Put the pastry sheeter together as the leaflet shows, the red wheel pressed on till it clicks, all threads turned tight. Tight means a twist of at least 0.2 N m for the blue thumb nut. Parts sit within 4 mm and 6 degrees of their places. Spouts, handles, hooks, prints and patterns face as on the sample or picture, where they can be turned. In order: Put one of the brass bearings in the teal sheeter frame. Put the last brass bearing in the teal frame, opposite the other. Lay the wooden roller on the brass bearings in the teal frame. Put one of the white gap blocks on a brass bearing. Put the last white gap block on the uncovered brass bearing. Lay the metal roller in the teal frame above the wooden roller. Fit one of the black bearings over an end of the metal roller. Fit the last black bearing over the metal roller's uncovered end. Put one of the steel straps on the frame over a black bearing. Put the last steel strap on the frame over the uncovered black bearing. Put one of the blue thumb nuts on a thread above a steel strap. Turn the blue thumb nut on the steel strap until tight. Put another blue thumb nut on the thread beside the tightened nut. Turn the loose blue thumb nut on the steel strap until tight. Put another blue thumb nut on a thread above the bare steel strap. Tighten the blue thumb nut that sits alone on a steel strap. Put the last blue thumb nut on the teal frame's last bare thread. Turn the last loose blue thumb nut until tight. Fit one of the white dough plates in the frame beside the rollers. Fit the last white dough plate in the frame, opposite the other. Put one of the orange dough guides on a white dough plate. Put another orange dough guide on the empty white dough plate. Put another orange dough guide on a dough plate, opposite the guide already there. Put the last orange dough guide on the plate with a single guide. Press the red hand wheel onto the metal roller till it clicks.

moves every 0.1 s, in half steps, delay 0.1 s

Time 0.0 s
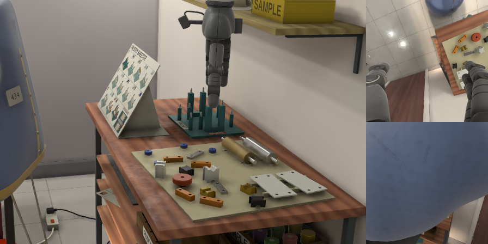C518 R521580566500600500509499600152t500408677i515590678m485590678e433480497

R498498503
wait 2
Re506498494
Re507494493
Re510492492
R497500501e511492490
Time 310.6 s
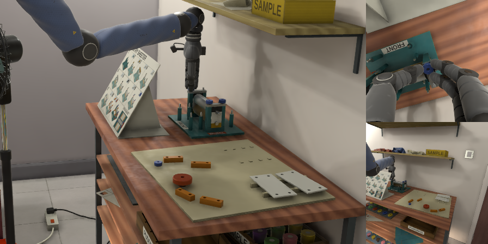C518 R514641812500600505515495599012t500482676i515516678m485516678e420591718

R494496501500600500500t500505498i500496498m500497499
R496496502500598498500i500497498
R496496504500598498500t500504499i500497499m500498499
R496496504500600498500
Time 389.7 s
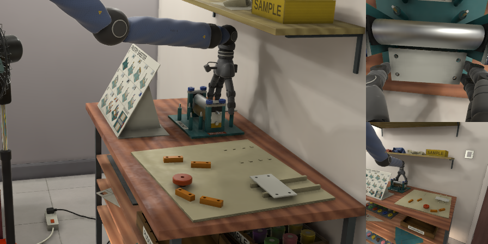C518 R544656799498600497467502594148t500413677i515583678m485583678e444572719

R498510500
R496510500
R496504498
hold
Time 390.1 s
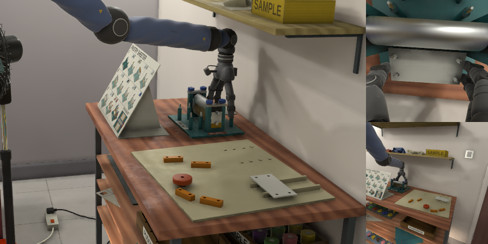C518 R544659799498600497467502594148t500413677i515583678m485583678e445571719

hold
R496496500
Rt500507502i500494502m500494502
Rt500502501i500498501m500498501
Rt500499500i500501500m500501500
Rt500498500i500502500m500502500
Rt500497500i500503500m500503500
Rt500497500i500504500m500504500
Ri500504500m500504500
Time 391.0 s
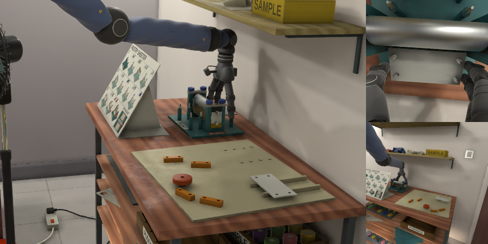C518 R544659799498600497467502594152t500409677i515587678m485587678e444572719

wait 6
R496494498
Rm500501500
R496496498
hold
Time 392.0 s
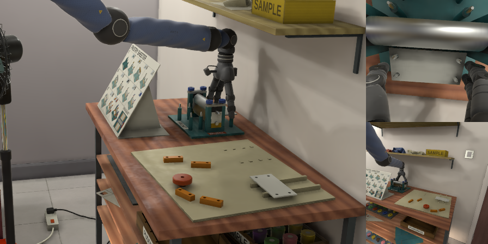C518 R544659799498600497467502594152t500408677i515590678m485591678e444572719

hold
R496480498
R498468498
R501464494
R508464487502502498500
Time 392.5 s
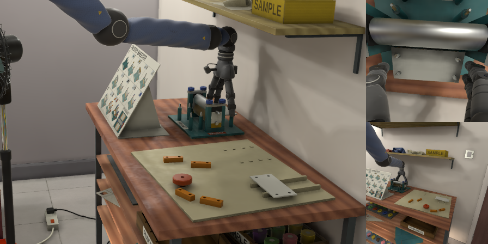C518 R544656799498600497467502594152t500408677i515590678m485591678e444573718

R520462468502504498500
R530460449504504500500
R536468426504504500500
R536480409502504500500
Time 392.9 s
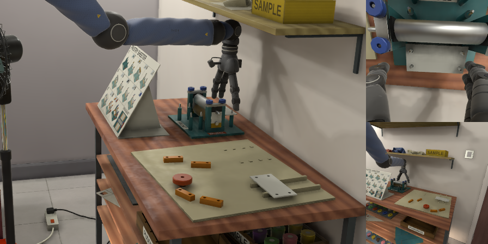C518 R549649793499600499469500595152t500408677i515590678m485591678e444575714

R535488401
R531496399498502500500
R530500397
R528502396
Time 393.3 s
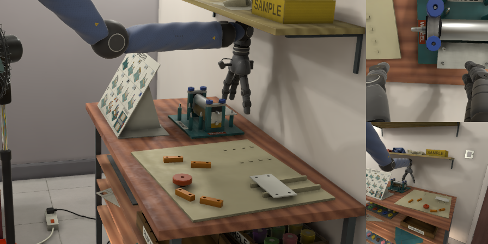C518 R557647772499600500471499596152t500408677i515590678m485591678e445581704

R528500394498500500500
R526500394
R522504394
R520502396498498500500
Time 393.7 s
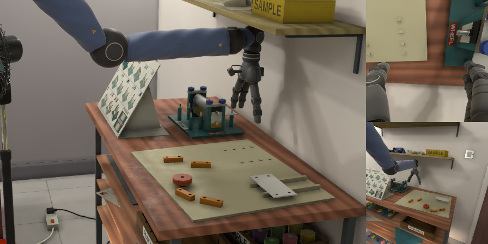C518 R563648750499600500471500596152t500408677i515590678m485591678e446585693

R518504393
R516504395498498500500
R512506393
R510504392498498500500
